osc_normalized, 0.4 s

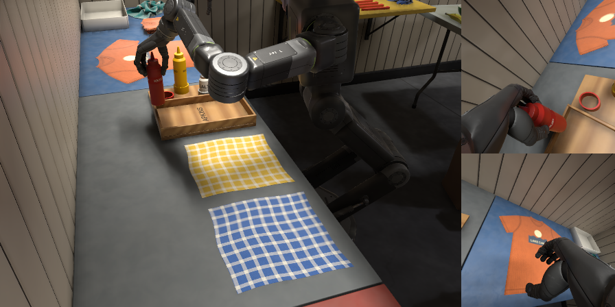R 414 -399 241, 0 0 -100, 98 -18 0, 54, tips 15 12 124, 21 81 126, 4 81 125, -12 82 122, -28 84 109. L 546 86 187, 0 0 -100, -96 27 0, 39, tips 16 -21 124, 21 -75 125, 3 -75 126, -12 -68 122, -28 -70 109. Base. Camera 347 1273 688, -3 -82 -57, -100 4 0

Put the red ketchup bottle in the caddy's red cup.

[0.000, -0.002, -0.001, 0.000, 0.000, 0.000, -0.13, 0.000, 0.000, 0.000, 0.000, 0.000, 0.000, 0.000, 0.000, 0.000, 0.000, 0.000, 0.000, 0.000, 0.000, 0.000, -0.061, -0.550, -0.010, 0.000, 0.000, 0.000, 0.49, -0.007, -0.005, -0.003, 0.000, 0.000, 0.000, 0.000, 0.000, 0.000, 0.000, 0.000, 0.000, 0.000, 0.000, 0.000, 0.000, 0.000, 0.000]
